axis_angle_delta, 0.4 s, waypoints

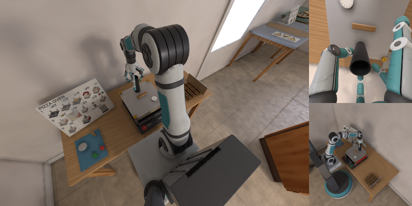R 583 -40 297, 0 0 -100, 69 72 0, 65, tips 0 -40 147, 108 -35 133, 24 33 147, -24 32 146, -107 -35 134. Base. Camera 3 149 845, 47 -30 -83, -53 -85 0

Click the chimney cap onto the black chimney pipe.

position: -0.2 0.5 5.6; rotation: -0.03 -1.00 0.10 0.1; gripper: 6.8; thumb: 0.0 -0.3 0.0; index: 0.4 -0.2 -0.4; middle: 0.1 0.2 0.0; ring: -0.2 0.2 0.0; little: -0.4 -0.1 -0.3
